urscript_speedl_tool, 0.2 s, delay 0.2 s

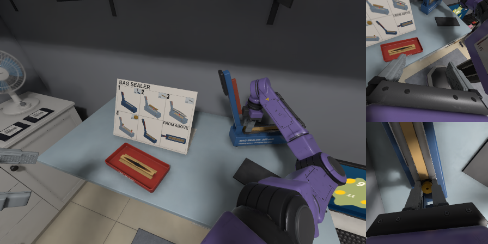R 316 513 559, 2 100 0, -3 0 -100, 24. L -315 284 165, 69 62 37, 50 -3 -87, 94. Base. Camera 1451, 0 65 76, 100 0 0

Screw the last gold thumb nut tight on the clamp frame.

speedl(in_tool([0.001, 0.003, 0.000, 0.00, 0.03, 0.60]), a=5) # right
rq_move(211) # right
speedl(in_tool([0.000, 0.000, 0.000, 0.00, 0.00, 0.00]), a=5) # left
rq_move(0) # left
set_base([0.000, 0.000, 0.00])
